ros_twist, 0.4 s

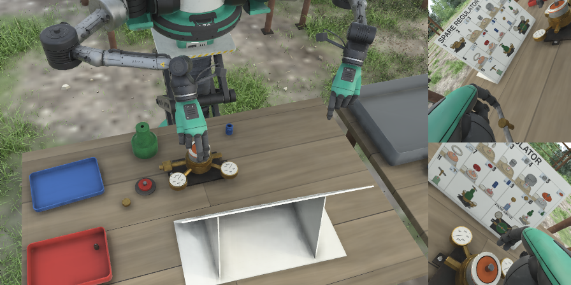R 531 -131 126, 0 0 -100, 100 1 0, 81, tips 15 -1 124, 24 94 126, 6 94 125, -10 40 66, -22 39 60. L 505 289 142, -1 0 -100, -82 58 1, 43, tips 15 -8 125, 15 -85 125, 6 -45 63, -10 -43 56, -22 -42 51. Base. Camera 1217 -322 982, -61 21 -76, 29 96 4

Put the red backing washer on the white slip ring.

right_twist: {linear: {x: 0.025, y: -0.234, z: 0.024}, angular: {x: 0.00, y: 0.00, z: 0.00}}
right_gripper: {position: 0.081}
right_thumb: {thumb_x: 0.000, thumb_y: 0.000, thumb_z: 0.000}
right_index: {index_x: 0.000, index_y: 0.000, index_z: 0.000}
right_middle: {middle_x: 0.000, middle_y: 0.000, middle_z: 0.000}
right_ring: {ring_x: 0.000, ring_y: 0.000, ring_z: 0.000}
right_little: {little_x: 0.000, little_y: 0.000, little_z: 0.000}
left_twist: {linear: {x: 0.000, y: 0.000, z: 0.000}, angular: {x: 0.00, y: 0.00, z: 0.00}}
left_gripper: {position: 0.028}
left_thumb: {thumb_x: 0.000, thumb_y: 0.000, thumb_z: 0.000}
left_index: {index_x: 0.000, index_y: 0.000, index_z: 0.000}
left_middle: {middle_x: 0.000, middle_y: 0.000, middle_z: 0.000}
left_ring: {ring_x: 0.000, ring_y: 0.000, ring_z: 0.000}
left_little: {little_x: 0.000, little_y: 0.000, little_z: 0.000}
cmd_vel: {linear: {x: 0.000, y: 0.000}, angular: {z: 0.000}}
